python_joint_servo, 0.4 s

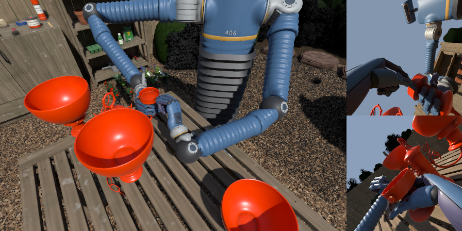R joints 107 84 -141 130 108 37 52, 568 -306 156, 41 91 -1, 91 -41 1, 28, tips 14 4 145, 22 51 142, 6 43 138, -11 56 139. L joints 57 -1 -57 65 159 -87 -109, 599 -300 204, -58 -80 -12, 40 -15 -90, 0, tips 26 -29 144, 21 -51 143, 5 -31 67, -8 -29 61. Torso joints 321. Camera 1110 -133 651, -70 -14 -70, -17 99 -3
right.servo_j([1.876, 1.460, -2.461, 2.275, 1.878, 0.643, 0.916])
right.gripper.move(0.028)
right.move_thumb(0.014, 0.004, 0.145)
right.move_index(0.022, 0.051, 0.142)
right.move_middle(0.006, 0.043, 0.138)
right.move_ring(-0.011, 0.056, 0.139)
left.servo_j([0.996, -0.017, -1.001, 1.143, 2.778, -1.513, -1.907])
left.gripper.move(0.000)
left.move_thumb(0.026, -0.029, 0.144)
left.move_index(0.021, -0.051, 0.143)
left.move_middle(0.005, -0.031, 0.067)
left.move_ring(-0.008, -0.029, 0.061)
torso.move(0.321)

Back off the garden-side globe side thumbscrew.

right.servo_j([1.876, 1.458, -2.461, 2.275, 1.883, 0.640, 0.921])
right.gripper.move(0.012)
right.move_thumb(0.016, 0.015, 0.147)
right.move_index(0.021, 0.040, 0.138)
right.move_ring(-0.011, 0.053, 0.138)
left.servo_j([0.870, -0.001, -0.894, 1.261, 2.663, -1.231, -1.351])
left.move_thumb(0.015, -0.030, 0.144)
left.move_index(0.022, -0.040, 0.138)
left.move_middle(0.005, -0.030, 0.068)
